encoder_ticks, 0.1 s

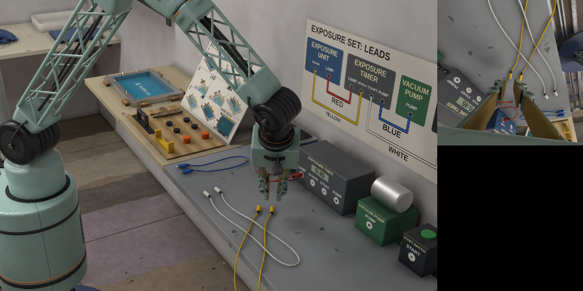R joints 51 34 101 28 55 -123, 589 -490 84, 24 32 -92, -80 59 0, 22. Torso joints 30. Base. Camera -151 -1519 886, 43 78 -46, 88 -48 0
2632,2434,3193,2365,2678,649,22,30,0,0,2048

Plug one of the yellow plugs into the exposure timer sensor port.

2631,2437,3195,2367,2672,647,22,30,0,0,2048
